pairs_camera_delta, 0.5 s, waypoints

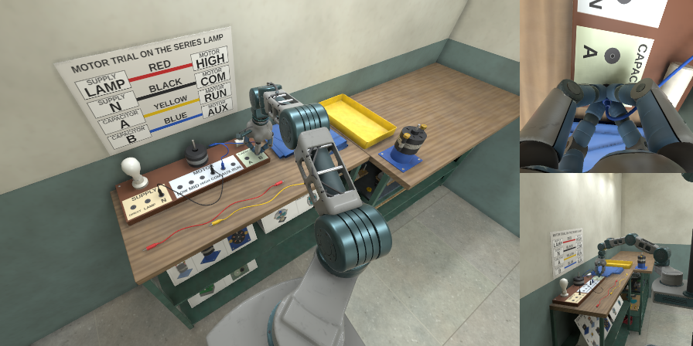R -10 -98 1031, -7 58 81, 6 -81 58, 5, tips 0 -10 157, 12 0 157, 0 14 158, -12 0 157. Base. Camera 755, 0 -67 -74

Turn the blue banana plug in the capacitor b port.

position x=+0 y=+0 z=+1 rotation rx=+0.2 ry=-0.3 rz=+0.0 grip=+17 thumb thumb_x=+0 thumb_y=-10 thumb_z=-1 index index_x=+9 index_y=+0 index_z=+0 middle middle_x=+0 middle_y=+7 middle_z=+0 ring ring_x=-7 ring_y=+0 ring_z=+0 | base forward=+0 left=+0 turn_left=+0.0
